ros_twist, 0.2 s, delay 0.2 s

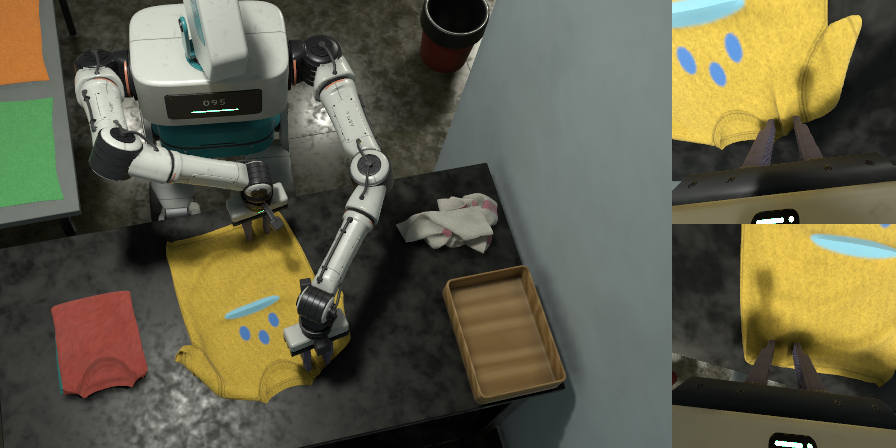R 328 73 17, 0 0 -100, 27 -96 0, 34. L 653 174 16, 16 4 -99, -27 96 0, 34. Base. Camera 1182 7 1882, -41 12 -90, 13 99 7

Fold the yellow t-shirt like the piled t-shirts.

right_twist: {linear: {x: 0.000, y: 0.003, z: 0.002}, angular: {x: 0.00, y: 0.03, z: 0.00}}
right_gripper: {position: 0.023}
left_twist: {linear: {x: 0.000, y: 0.001, z: -0.005}, angular: {x: 0.00, y: -0.02, z: 0.00}}
left_gripper: {position: 0.023}
cmd_vel: {linear: {x: 0.000, y: 0.000}, angular: {z: 0.00}}
